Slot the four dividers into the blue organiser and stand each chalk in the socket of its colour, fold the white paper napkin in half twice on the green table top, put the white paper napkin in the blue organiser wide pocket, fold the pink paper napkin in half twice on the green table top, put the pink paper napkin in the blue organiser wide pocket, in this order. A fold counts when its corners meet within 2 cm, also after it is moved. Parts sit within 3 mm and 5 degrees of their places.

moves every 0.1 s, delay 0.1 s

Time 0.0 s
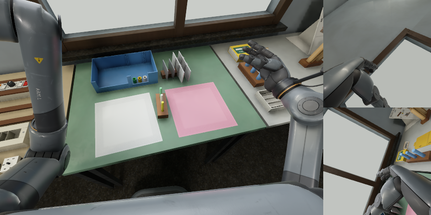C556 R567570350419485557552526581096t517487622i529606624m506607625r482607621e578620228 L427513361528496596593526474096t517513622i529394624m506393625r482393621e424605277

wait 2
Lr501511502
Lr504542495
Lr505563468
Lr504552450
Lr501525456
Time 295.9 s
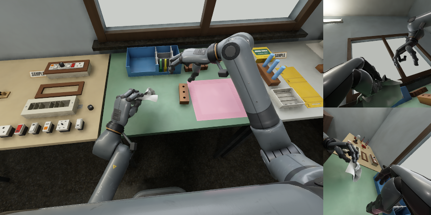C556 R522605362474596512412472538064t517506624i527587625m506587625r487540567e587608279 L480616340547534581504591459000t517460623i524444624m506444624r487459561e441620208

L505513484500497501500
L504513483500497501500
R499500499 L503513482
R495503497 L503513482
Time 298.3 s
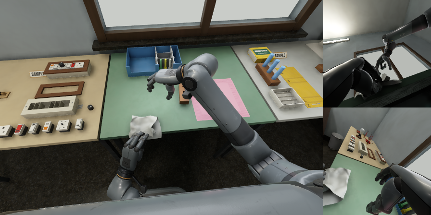C556 R500619350483598509412481544064t517506624i527587625m506587625r487540567e580614274 L485644311542517589502598481000t517460623i524444624m506444624r487459561e441615195

hold
hold
hold
R487502494501501501500
R474505488501503503500
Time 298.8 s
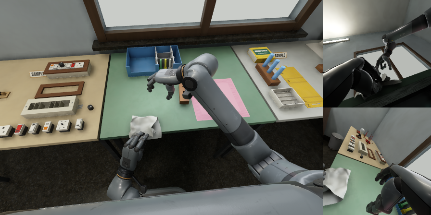C556 R500619350483598509412481544064t517506624i527586625m506587625r487540567e580614274 L485644311542517589503598480000t517460623i524444624m506444624r487459561e441615195

R466506485502505504500
R464506484503505504500
R463507483503505504500e477511485
R464507484502504504500e476510484
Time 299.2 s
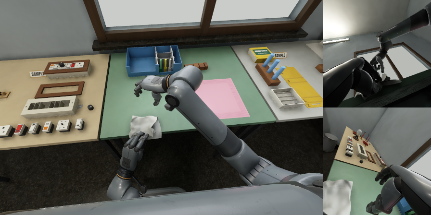C556 R485622344479597513416475549064t517506624i527587625m506587625r487540567e574617270 L485644311542517589503598480000t517460623i524444624m506444624r487459561e441615195

R464507484502504504500e477509484
R465507484503504504500e485505490
R473511487502504503500e496502495
R482515492501502502500e499501495
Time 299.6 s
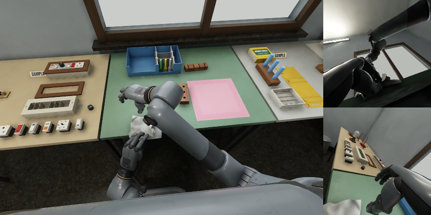C556 R470625337474595518421469553064t517506624i527587625m506587625r487540567e565621264 L485644311542517589503598480000t517460623i524444624m506444624r487459561e441615195

R490520498501501501500e499502494
R493522502
R495521505
R495519507e503498506
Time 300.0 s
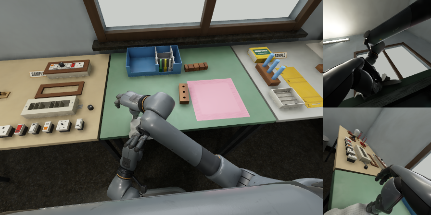C556 R466633336474594519422467554064t517506624i527587625m506587625r487540567e564621262 L485644311542517589503598480000t517460623i524444624m506444624r487459561e441615195

R495517506e507496511
R496515505e505497508
R498511503
R499506501
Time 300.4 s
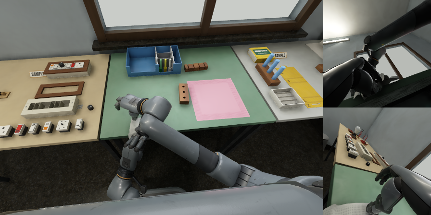C556 R464640339474594520422467553064t517506624i527587625m506587625r487540567e566620265 L485644311542517589503598480000t517460623i524444624m506444624r487459561e441614195

hold
R500502501
R500493501t501501500
R501481501500500501500t501501499
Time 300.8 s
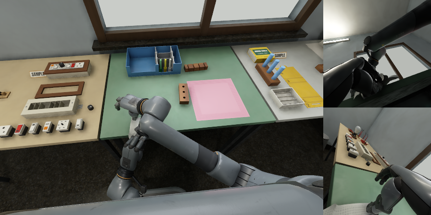C556 R464640339474595519422468554064t517506624i527587625m506587625r487540567e565620266 L485644311542517589503598480000t517460623i524444624m506444624r487459561e441615195

R504470500500501501500
R508469499
R506480499500501500500t500499500
R502493500
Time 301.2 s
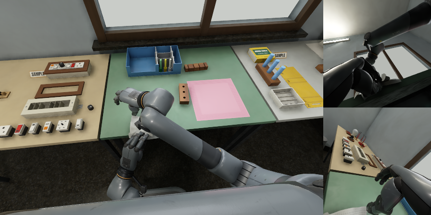C556 R466629339473594520423467554063t517507623i527587625m506587625r487540567e566620268 L485644311542517589503598480000t517460623i524444624m506444623r487459561e441615195

hold
hold
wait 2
R500499499
hold
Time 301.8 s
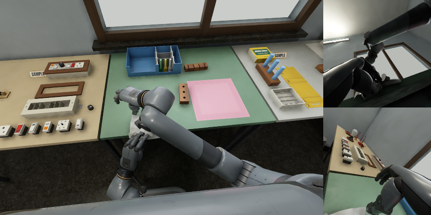C556 R466628339474594520423467555064t517506623i527587625m506587625r487540567e566620268 L485644311542517589503598480000t517460623i524444624m506444623r487459561e441615195

hold
hold
R516499499500503500500
R531499498500506500500
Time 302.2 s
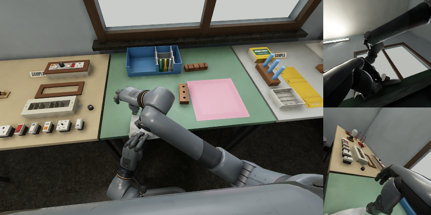C556 R466628339473594520423467555064t517506623i527587625m506587625r487540567e566620268 L485644311542517589503598480000t517460623i524444624m506444623r487459561e441615195

R537500496500507500500
R535500496500507500500
R530501497500506500500
R524503499500504500500
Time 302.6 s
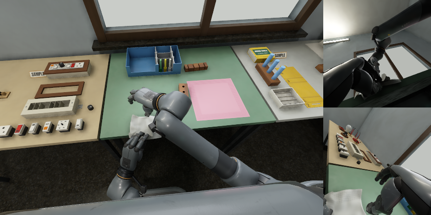C556 R481628337475594523429467562064t517506623i527587625m506587625r487540567e574620260 L485644311542517589503598480000t517460623i524444624m506444623r487459561e441615195

R515509501
R506516504500501500500
R502521507
R501521509
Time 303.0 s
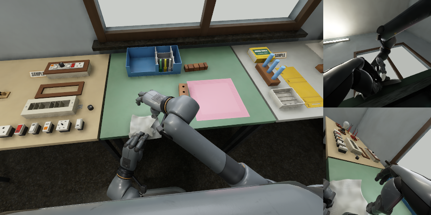C556 R487633338476594523431466564064t517506623i527587625m506587625r487540567e579620255 L485644311542517589502598480000t517460623i524444624m506444623r487459561e441615195

R501519509
R502515508
R501510505
R500506503
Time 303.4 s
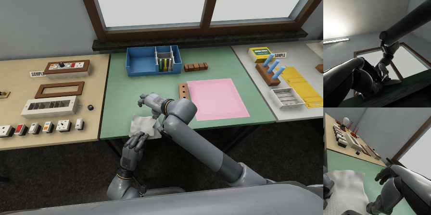C556 R488640342476594523431467565064t517506623i527587625m506587625r487540567e579620255 L485644311542517589503598480000t517460623i524444624m506444624r487459561e441615195

hold
R500502501t499501501
R500493501
R501481500
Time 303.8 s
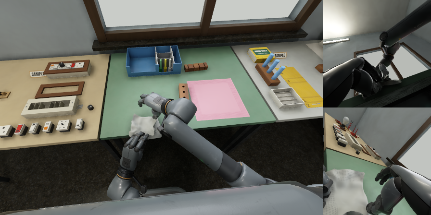C556 R488640342476594523431467565064t518506624i527587625m506587625r487540567e579620255 L485644311542517589503598480000t517460623i524444624m506444624r487459561e441615195

R503471500500498499500 L500500500
R507468500499495498500
R514472501497491496500
R521479502496487494500
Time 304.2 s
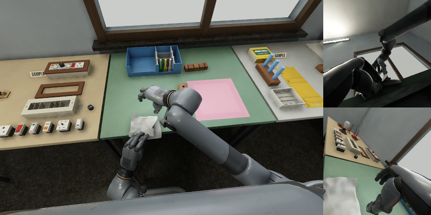C556 R490628342477595521428469562063t517507624i527587625m506587625r487540567e581618260 L485644311542517589503598480000t517460623i524444624m506444623r487459561e441615195

R522484502496486494500
R520487501496487495500
R516489500496489496500e514486515
R512491500497492497500e509490511
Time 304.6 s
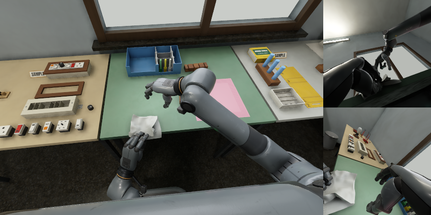C556 R499622343482598512415478548063t517507624i527587625m506587625r487540567e592609271 L485644311542517589503598480000t517460623i524444624m506444623r487459561e441615195

R507495500498496498500
hold
R500500500500500500500
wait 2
Lt500507501i501493501m500493502r500501502
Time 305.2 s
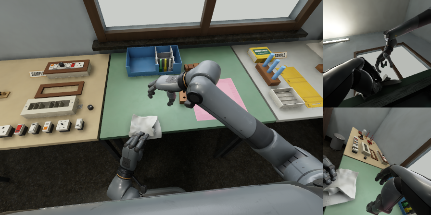C556 R501619343483598509412481544063t517507624i527587625m506587625r487540567e594606274 L485644311542517589503598480000t517460623i524444624m506444623r487459561e441614195

L500500499t499522502i502480502m500479502r500501504
Lt500531501i503473501m500474501r500501505
Lt500526500i502480500m500479500r500500504
Li501487499m500487499
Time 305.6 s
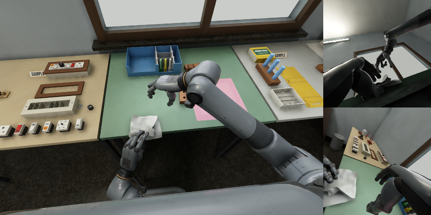C556 R501619343483598509412481544063t517507624i527587625m506587625r487540567e594607274 L485644311542517589503598480035t517478625i526427626m506426626r487460564e441614195

L500500499r500500501
hold
L500500497
L497500486
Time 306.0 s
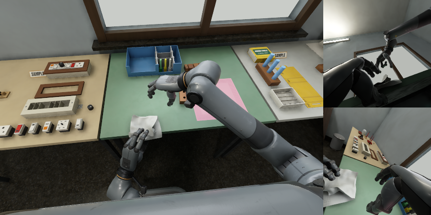C556 R501619343483598509412481544063t517507624i527587625m506587625r487540567e594607274 L485644310542517589503598480063t517493624i527414625m506414625r487460567e441614195

L494499474499500500500
L487495469495502499500
L480491471491503498500
L473487478486504497500
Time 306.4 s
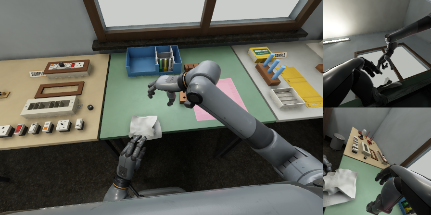C556 R501619343483598509412481544063t517507624i527587625m506587625r487540567e594607274 L482643301543519588503597477063t517493624i527414625m506413625r487460567e438609187

L470485486482505496500
L471484496480505495500
L474486503480504495500
L479488507481503495500
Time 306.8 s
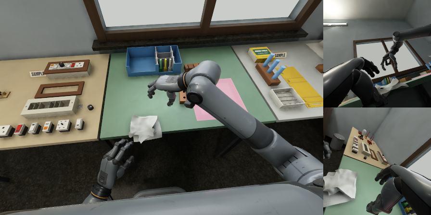C556 R501619343483598509412481544063t517507624i527587625m506587625r487540567e594607274 L470638294551538577506588453063t517493624i527414625m506413625r487460567e427596176

L482489508483503496500
L486491507487502497500
L490493506490501497500
R500500500 L495496503
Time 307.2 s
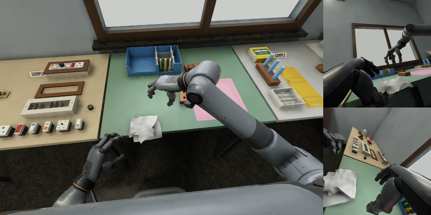C556 R501619343483598509412481544063t517507624i527587625m506587625r487540567e594607274 L463634297557552563508573432063t517493624i527414625m506413625r487460567e418589175

L498499501498500500500
hold
hold
R492505494499493497500
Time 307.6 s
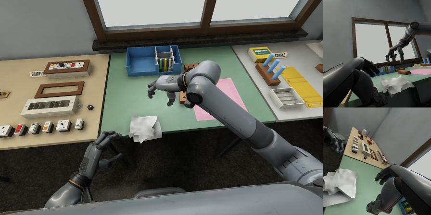C556 R501619343483598509412481544063t517507624i527587625m506587625r487540567e594607274 L461633298558555560509569428063t517493624i527414625m506413625r487460567e416588175

R484511488499487494500
R479514486498483492500
R477514484498481492500
R477514484498482492500
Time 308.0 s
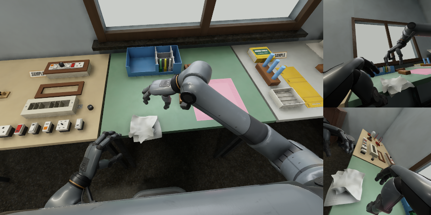C556 R496623339490599505405489529063t517507624i527587625m506587625r487540567e592605280 L461633298558555560509569428063t517493624i527414625m506413625r487460567e416588175

R479514484498483492500
R482511487498485493500
R485511490499488495500
R490516494499493498500
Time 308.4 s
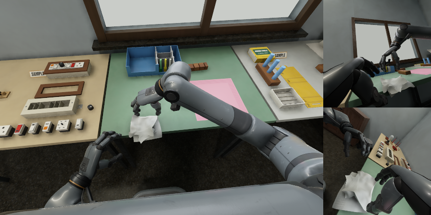C556 R488629332501600500400501505063t517507624i527587625m506587625r487540567e585602289 L462633297558555560509569428063t517493624i527414625m506413625r487460567e416588175

R496522499
R497523503500500500500
R497522504
R497518504
